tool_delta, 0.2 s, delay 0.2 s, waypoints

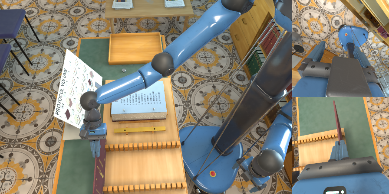R -195 859 303, 3 79 -61, -100 0 -5, 5. L 416 938 226, 0 100 0, -48 0 88, 94. Base. Camera 1105, 1 83 56, 100 -1 0

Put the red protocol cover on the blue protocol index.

R532500447500502500495 L500500500 B500500500
